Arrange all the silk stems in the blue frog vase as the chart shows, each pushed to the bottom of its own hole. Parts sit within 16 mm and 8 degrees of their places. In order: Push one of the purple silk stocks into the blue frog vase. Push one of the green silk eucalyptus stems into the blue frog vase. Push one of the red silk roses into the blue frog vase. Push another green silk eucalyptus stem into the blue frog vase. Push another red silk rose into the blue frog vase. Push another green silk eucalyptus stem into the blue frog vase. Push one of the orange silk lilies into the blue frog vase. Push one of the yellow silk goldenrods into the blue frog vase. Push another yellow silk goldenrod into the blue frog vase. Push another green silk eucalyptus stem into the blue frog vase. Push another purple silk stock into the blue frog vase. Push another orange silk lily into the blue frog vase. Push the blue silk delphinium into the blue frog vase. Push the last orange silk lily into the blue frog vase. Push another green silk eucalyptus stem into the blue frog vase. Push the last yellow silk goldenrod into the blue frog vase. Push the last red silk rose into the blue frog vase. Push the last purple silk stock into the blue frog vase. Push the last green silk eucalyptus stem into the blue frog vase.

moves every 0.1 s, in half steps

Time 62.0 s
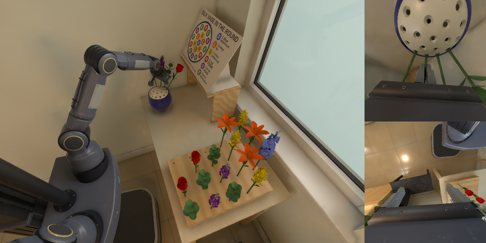C551 R459605222500600500480500598110e384565232 L462680477520589540419492558005e416587396

hold
hold
L498500498500500502516
L498498500
hold
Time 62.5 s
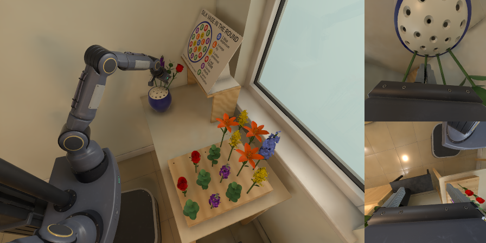C551 R459605222500600500480500598110e384565232 L462680477520589540419492558005e416587395

hold
hold
L498496498
L494492492
L491484485
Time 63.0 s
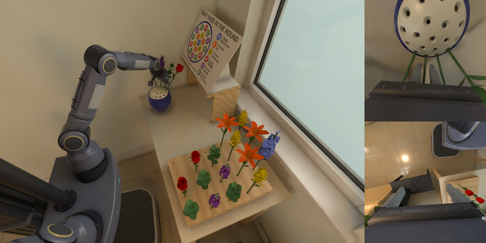C551 R459605222500600500480500598110e384565232 L461679476519589540419492558021e416586395

L489474475500502498500
L488468463
L495470444500508496500
L508480426500514492500
L521492411503518490500
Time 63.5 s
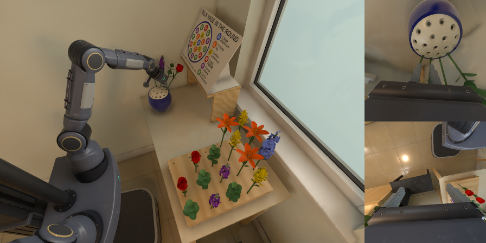C551 R459605222500600500480500598110e384565232 L460673464525588539422494562021e408577388

L529500401503522488500
L533506402503524488500
L533510402503524486500
L534514398505524486500
L532516398505526488500
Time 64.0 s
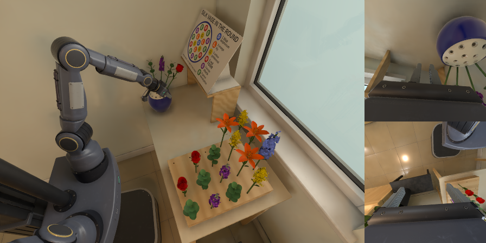C551 R459605222500600500480500598110e384565232 L469675437543583535437500578021e401571381

L532516398503526488500
L531516400503524488500
L529518399503524488500
L528518397503524486500
L527516399503522486500
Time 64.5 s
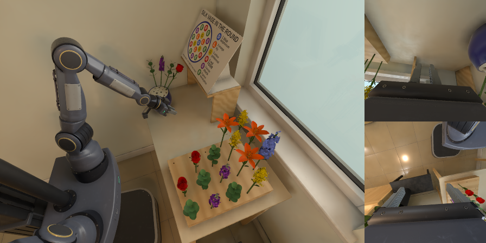C551 R459605222500600500480500598110e384565232 L478680410560576526457503590021e402571378

L528518395503524488500
L526518395505524488500
L523518399505524486500
L524518397503524486500
L524518395503524486500
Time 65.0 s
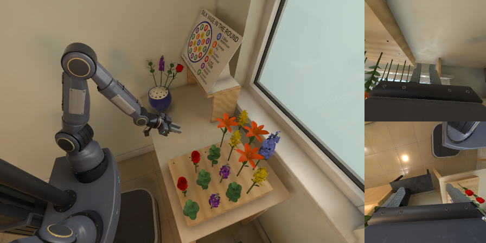C551 R459605222500600500480500598110e384565232 L485685381573567514478504598021e413574372

L522516395503524486500
L522516397503524486500
L522516397503524486500
L522516397503524486500
L519516405503522488500
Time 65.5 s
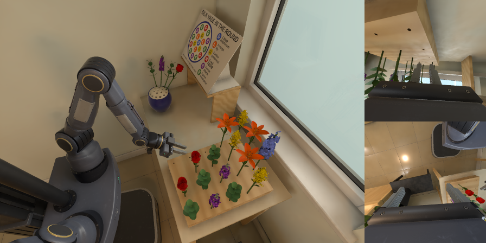C551 R459605222500600500480500598110e384565232 L492690353582557498501502600021e427581361

L517514413501520488500
L514510433501514490500
L509508446500512492500
L506506464500508494500
L503504478
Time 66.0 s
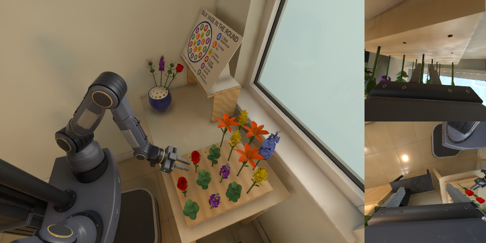C551 R459605221500600500480500598110e384565232 L496694335586550488514500599021e435587352

L501500490500502498500
L498498498500502500500
hold
hold
L498500502
hold
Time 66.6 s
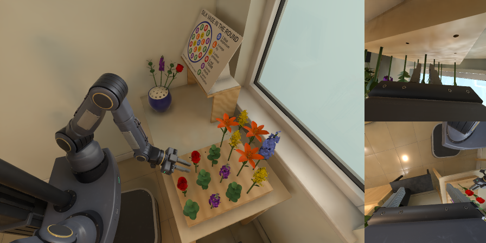C551 R459605222500600500480500598110e384565232 L496694334586550487515500599021e436587351

L498500502
L498500504
hold
L498500502
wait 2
L504502498
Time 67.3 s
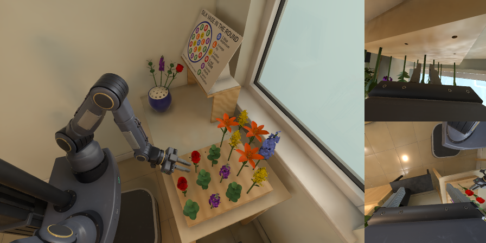C551 R459605222500600500480500598110e384565232 L496694334586550487515500599021e436588351

L512508499
L522512497
L532514496
L534512494
L530506496500500500479
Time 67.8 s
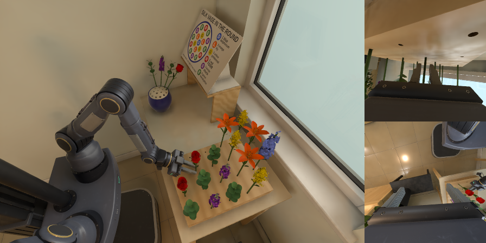C551 R459605222500600500480500598110e384565232 L504698333586550487515500599021e440592350

L520502497
L512500499
hold
hold
hold
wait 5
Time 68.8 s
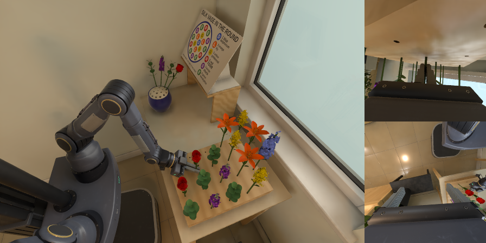C551 R459605222500600500480500598110e384565232 L507698332585550487515500599005e440593350

L498490502
L498476502
L498456502
L498442500
L498442500
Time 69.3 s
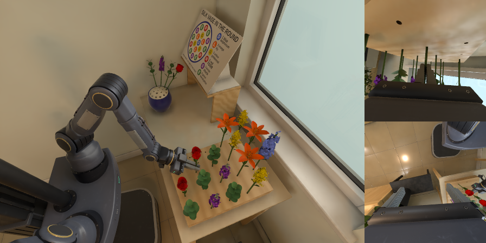C551 R459605222500600500480500598110e384565232 L507690332586550487515500599005e434586351

L498448502
L493462510498498498500
L489472521498496498500
L480478541496494496500
L469480560492492494500
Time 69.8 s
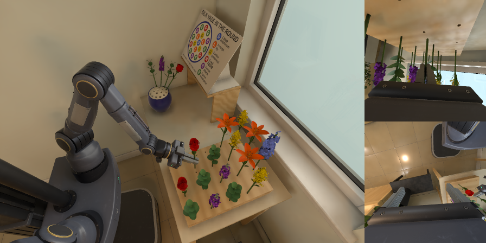C551 R459605221500600500480500598110e384565232 L504680337587549489512501599005e426579356

L460480578490488493500
L455480590490486493500
L451480593488486491500
L449480595488484491500
L449480595488484493500
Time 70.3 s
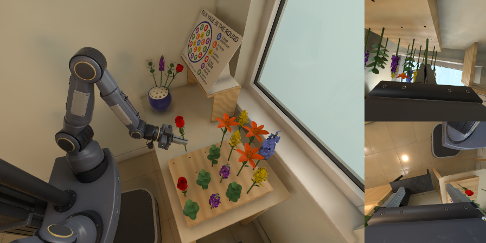C551 R459605222500600500480500598110e384565232 L492675361591542495500511599005e417576373

L449480593488484493500
L449480595488484491500
L447480593490484493500e448492535
L447480591490484493500e444490527
L447478591488484493500e443490523
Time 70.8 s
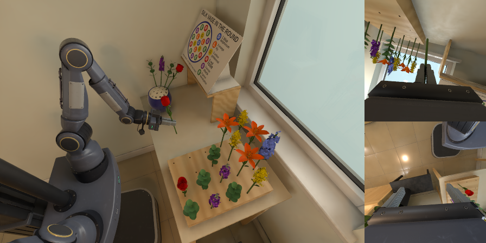C551 R459605222500600500480500598110e384565232 L479669386593536505486522597005e402573385

L445478595488482495500
L445478595488482495500
L447480593488480495500
L447478591488480495500
L445478593488480497500
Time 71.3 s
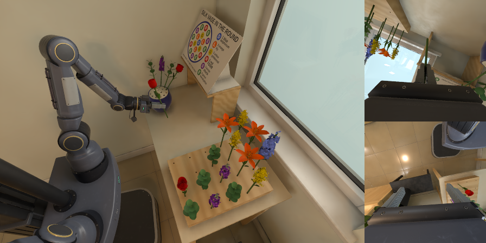C551 R459605222500600500480500598110e384565232 L464664412593533517471533590005e387571388

L445480595488478499500
L447482591488478499500
L447482591488476499500
L447484595488474501500
L447486597488474501500
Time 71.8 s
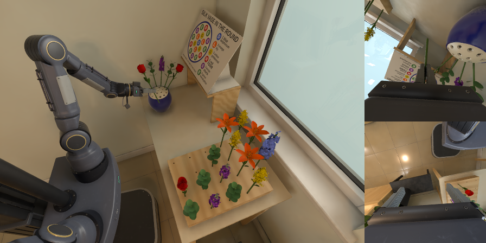C551 R459605222500600500480500598110e384565232 L450659438587536533453544577005e379569387

L447492599488472503500
L449496599488470505500
L453502600487468509500
L459510596487468509500
L467518584487470509500
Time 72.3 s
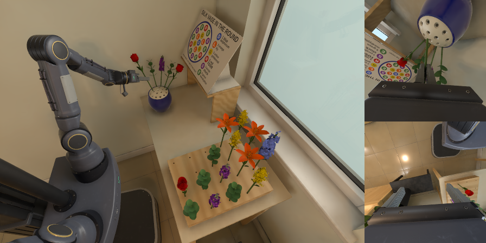C551 R459605222500600500480500598110e384565232 L437659465574545550432548555005e381571389

L474522575489472511500
L483522557493476510500
L490522542496482508500
L495516528496488506500
L497510516498494504500
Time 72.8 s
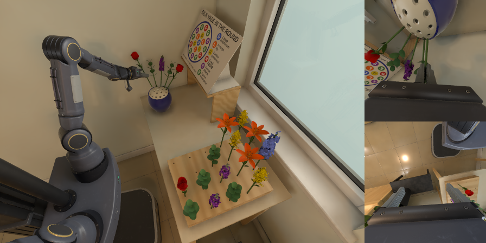C551 R459605222500600500480500598110e384565232 L433665480559555559419546537005e387574394

L498504506
hold
L498498498
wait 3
L500498496
hold
